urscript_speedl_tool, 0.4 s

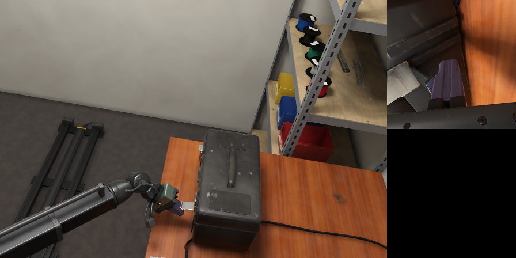R 108 1138 790, 81 58 -9, -58 81 6, 0. Camera 1210, 9 69 72, 99 -13 0

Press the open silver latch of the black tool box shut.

speedl(in_tool([-0.001, -0.013, -0.015, 0.13, 0.01, -0.01]), a=5)
rq_move(251)
